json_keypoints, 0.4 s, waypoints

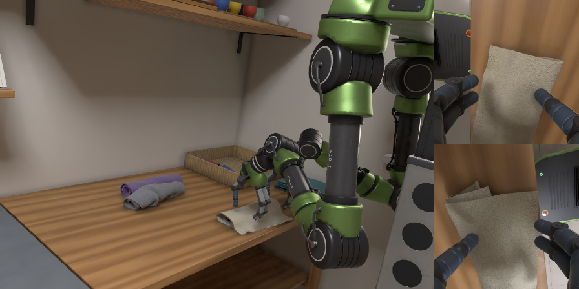R 355 -64 70, 7 0 -100, -99 12 -7, 69, tips 0 -44 146, 12 42 147, -12 42 147. L 359 98 70, 7 -5 -100, 100 4 7, 69, tips 0 43 146, 12 -42 147, -12 -43 147. Base. Camera -292 1039 533, 63 -74 -23, -73 -67 13
{"right": {"points": [346.8, -63.7, 189.6, 398.9, -69.1, 72.9, 311.0, -58.9, 66.9], "thumb": [0.0, -43.5, 145.7], "index": [11.5, 42.2, 147.0], "middle": [-11.5, 42.4, 146.8]}, "left": {"points": [350.5, 103.6, 189.5, 403.4, 99.9, 73.0, 314.8, 96.3, 66.8], "thumb": [0.0, 43.5, 145.8], "index": [11.5, -42.4, 146.8], "middle": [-11.5, -42.6, 147.1]}, "base": [0.0, 0.0, 0.000]}

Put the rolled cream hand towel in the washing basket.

{"right": {"points": [382.2, -60.1, 196.5, 435.1, -72.2, 77.0, 331.4, -49.6, 75.9], "thumb": [0.0, -53.6, 145.7], "index": [11.5, 53.0, 147.0], "middle": [-11.5, 52.2, 146.8]}, "left": {"points": [380.9, 105.4, 196.2, 435.5, 96.1, 77.2, 329.1, 94.9, 76.1], "thumb": [0.0, 53.8, 145.8], "index": [11.5, -52.6, 146.9], "middle": [-11.5, -52.8, 147.1]}, "base": [0.0, -0.1, 0.000]}
